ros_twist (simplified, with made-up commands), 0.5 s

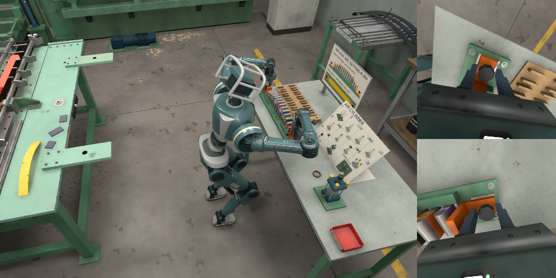R 417 -128 906, 1 0 -100, 1 -100 0, 42. L 433 415 908, -1 0 -100, 99 14 0, 42. Base. Camera -416 -1195 2229, 16 66 -73, 97 -24 -1

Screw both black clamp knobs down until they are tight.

right_twist: {linear: {x: 0.000, y: 0.000, z: 0.000}, angular: {x: 0.00, y: 0.00, z: 0.02}}
right_gripper: {position: 0.000}
left_twist: {linear: {x: 0.000, y: -0.001, z: 0.000}, angular: {x: 0.00, y: 0.00, z: 0.01}}
left_gripper: {position: 0.000}
cmd_vel: {linear: {x: 0.000, y: 0.000}, angular: {z: 0.000}}
